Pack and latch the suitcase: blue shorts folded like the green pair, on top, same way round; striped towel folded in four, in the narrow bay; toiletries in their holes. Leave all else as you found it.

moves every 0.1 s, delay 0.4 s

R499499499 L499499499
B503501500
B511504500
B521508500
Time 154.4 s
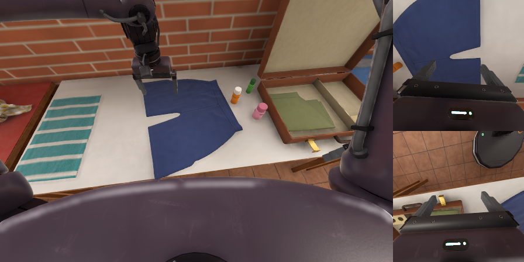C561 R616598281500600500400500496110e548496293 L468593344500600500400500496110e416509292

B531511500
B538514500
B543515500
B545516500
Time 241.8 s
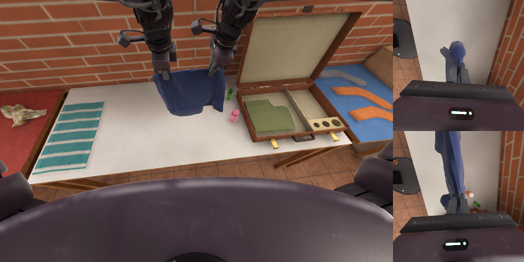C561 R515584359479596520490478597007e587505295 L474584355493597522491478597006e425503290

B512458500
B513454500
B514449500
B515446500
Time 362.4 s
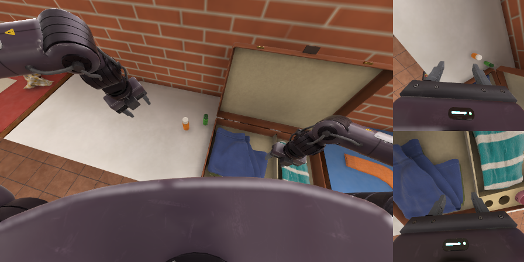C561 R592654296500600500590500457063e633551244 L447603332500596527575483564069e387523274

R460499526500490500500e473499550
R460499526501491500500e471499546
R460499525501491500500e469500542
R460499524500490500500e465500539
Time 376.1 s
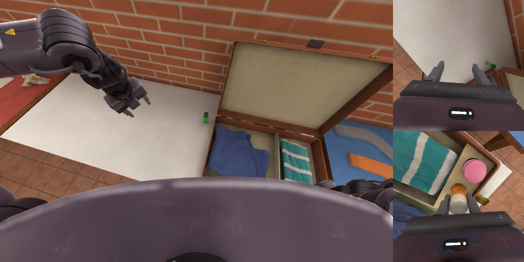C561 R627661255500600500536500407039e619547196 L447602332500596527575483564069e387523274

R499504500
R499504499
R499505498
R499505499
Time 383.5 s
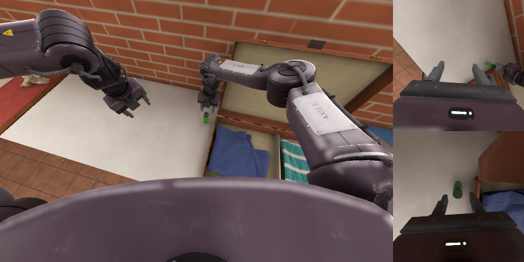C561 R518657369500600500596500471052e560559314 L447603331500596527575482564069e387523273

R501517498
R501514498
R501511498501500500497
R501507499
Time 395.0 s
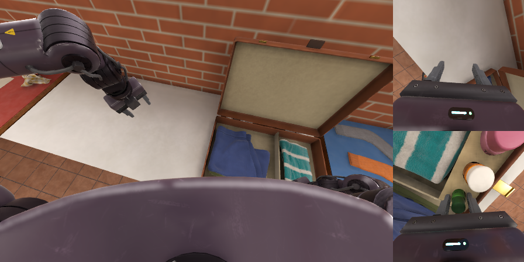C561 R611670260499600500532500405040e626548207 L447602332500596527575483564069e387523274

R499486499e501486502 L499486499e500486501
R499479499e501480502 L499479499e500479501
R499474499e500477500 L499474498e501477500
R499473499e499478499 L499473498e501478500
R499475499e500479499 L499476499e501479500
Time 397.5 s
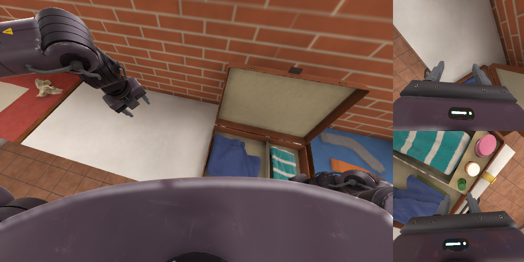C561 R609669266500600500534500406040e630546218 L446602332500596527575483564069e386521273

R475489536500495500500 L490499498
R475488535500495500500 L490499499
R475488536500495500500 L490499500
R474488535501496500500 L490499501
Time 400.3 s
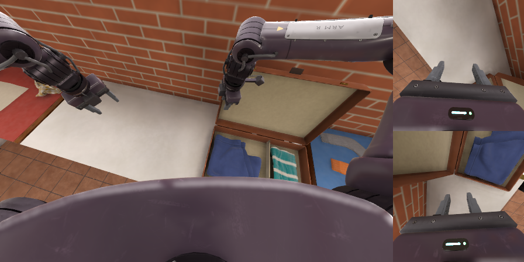C561 R534615349500599517508517402040e596525301 L415602335500596527575482564069e376531254

hold
R502500498 L501498498
R503500498
L502499498
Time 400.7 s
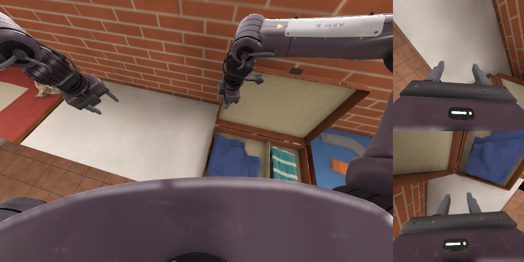C561 R534614349500599517508517402040e596525301 L414603335500596527575483564069e376531254

hold
R501499498
hold
B501497496
B503486484
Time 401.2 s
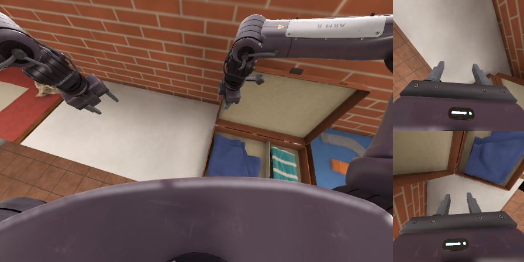C561 R534615349500599517508517402040e596525301 L414602335500596527575482564069e376531254

B506472469
B509459455
B510451444
B511446439
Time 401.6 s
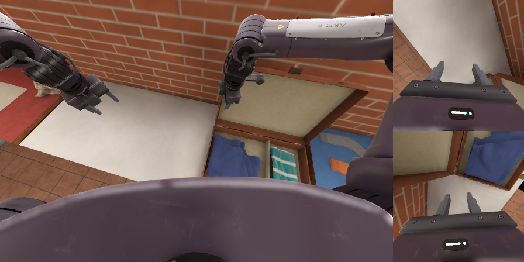C561 R535614349500599517508517402040e596525302 L415603335500596527575482564069e376531253

B511447440
R496497495501500500500 B509453447
B507463458
B505476472
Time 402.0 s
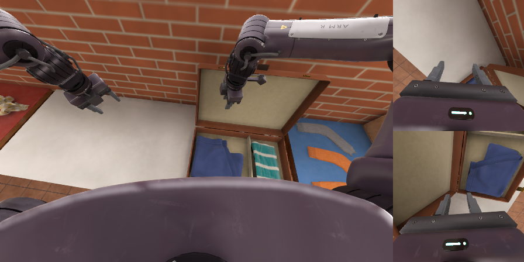C562 R536615349500599517508517402040e594525301 L417603335500596526575483564069e374530251

B502490487
hold
hold
hold
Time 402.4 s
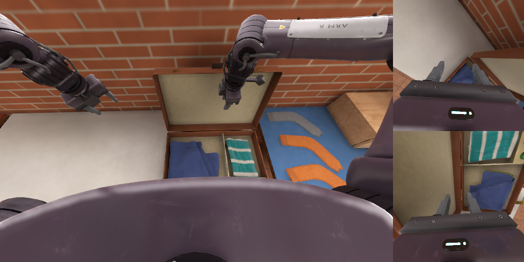C562 R533614348499598517508518402040e593525300 L413602334499596527575483564069e372532252

L504498500
hold
hold
hold
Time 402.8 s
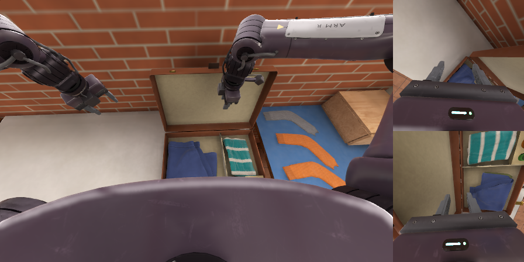C561 R534614349500598517508517402040e597525301 L414603335500596527575482564069e377532254

hold
hold
R496506498501497501500
R495514497502494502500
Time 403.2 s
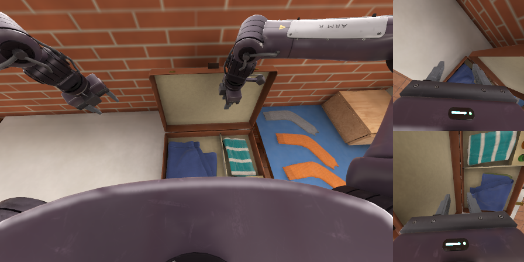C561 R535615349499599517508517402040e596525300 L415602335500596527575483564069e375531254

R494522495504491503500
R491527494505488504500
R489529494505486504500
R487529494505486504497
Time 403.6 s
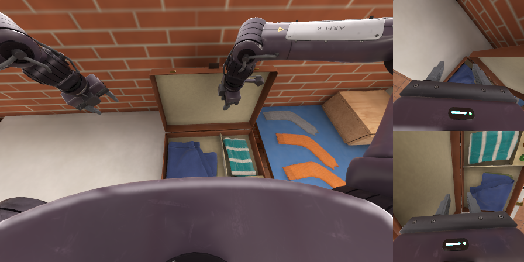C561 R534616348498598518510518402040e597526301 L415602335500596527575482564069e376531254

R487529494505487504500e500514503
R487530493505487504500
R487529493505486505500
R488529494505486505500
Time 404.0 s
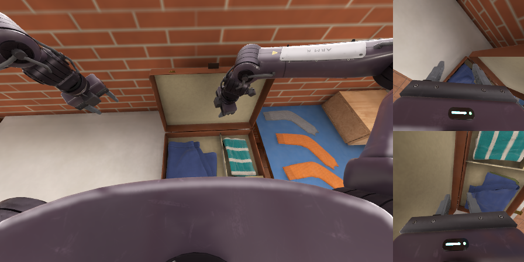C561 R529629346489597523527526407040e599532301 L414602335500596527575483564069e376531254

R489529494505487504500
R488529493505487504500
R488529493505487505500
R488529493505486505500
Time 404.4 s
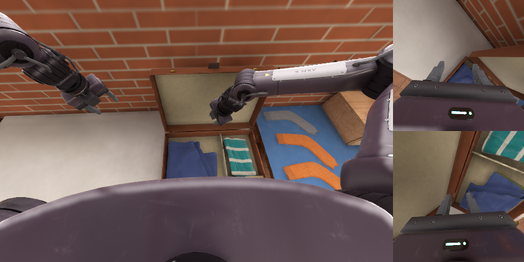C561 R523642344478594527544534417037e600539302 L414602335500596527575482564069e376531254

R488529493505486504497e496525501
R487529493505487504500e498528499
R488529493505487504500e496527499
R488528493505486504500e493525500
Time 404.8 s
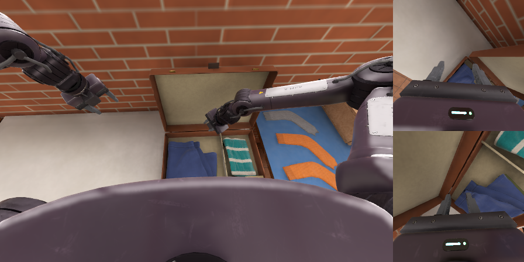C561 R516657341465589528558544432037e600550303 L414602335500596527575482564069e376531254

R487529492505486505500e493528498
R488529493505487505500e492528497
R488529493505487504500e488525499
R488528492505487504500e487524499
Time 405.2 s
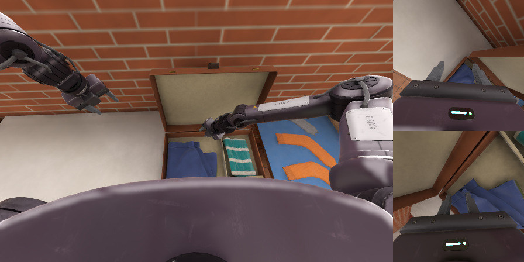C561 R511668339456586526567551446034e599559303 L414602335500596527575482564069e376531254

R490525492504488504500e488522498
R492521494504490503500
R493516495503492502500
R496511496502494502500
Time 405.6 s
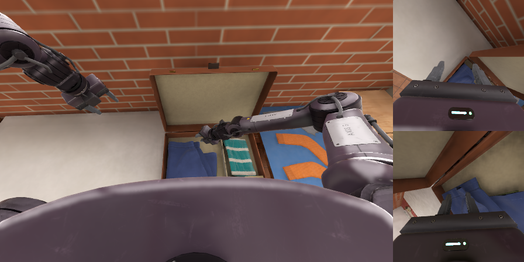C561 R505682336445581522573559465034e595570302 L414602335500596527575482564069e376531254

R499505498
hold
hold
hold
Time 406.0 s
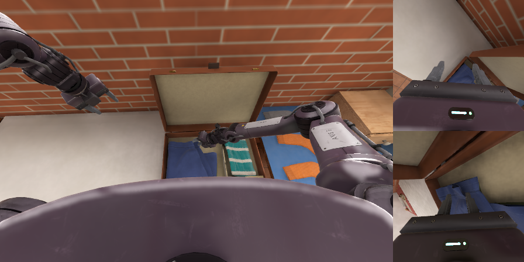C561 R501690334439577517574563479034e590578301 L414602335500596527575482564069e376531254

hold
hold
R501499500
hold
R501499500
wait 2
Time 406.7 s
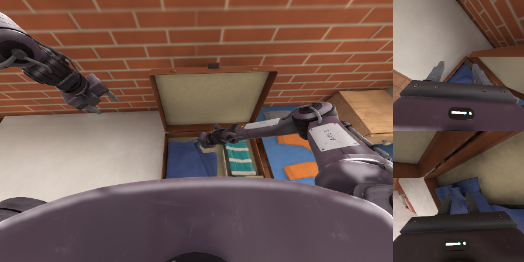C561 R501691334438577517574564480034e589579301 L414602335500596527575482564069e376531254

R500502500500500500503
R499505501500500500510
R497508501
R496509502
R494509502
R494509502
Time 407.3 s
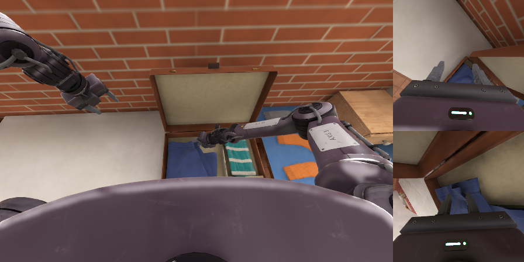C561 R501692334438577517574564480034e588580301 L414602335500596527575482564069e376531254

R494508502
R495507501
R496505500
R498503500
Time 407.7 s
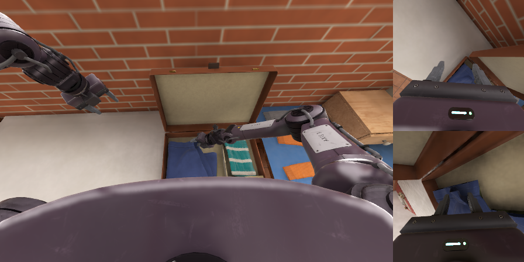C561 R498696336438577517574564480044e583584301 L414602335500596527575482564069e376531254

hold
hold
hold
R500499499501500500495
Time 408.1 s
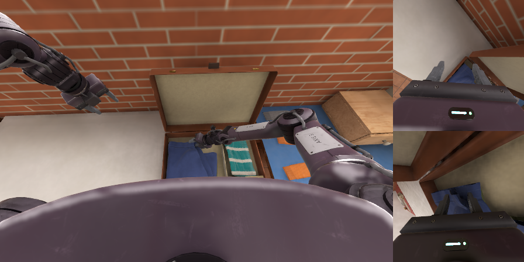C561 R496699336438577517574564480044e580586301 L414602335500596527575482564069e376531254

hold
hold
hold
hold
R501500499500500500495
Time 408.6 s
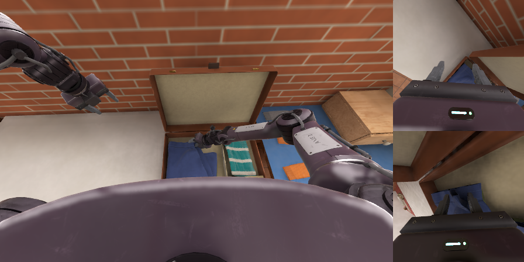C561 R496700337438577518574564480044e580586301 L414602335500596527575482564069e376531254

hold
R501499499
R501499499500500501495
hold
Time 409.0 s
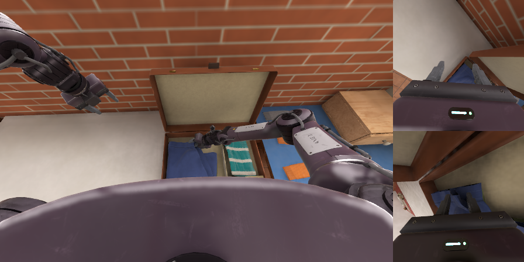C561 R496700336438577518574564480034e580586301 L414602335500596527575482564069e376531254

R501499499500500500495
R501499499
hold
R501499499500500500495
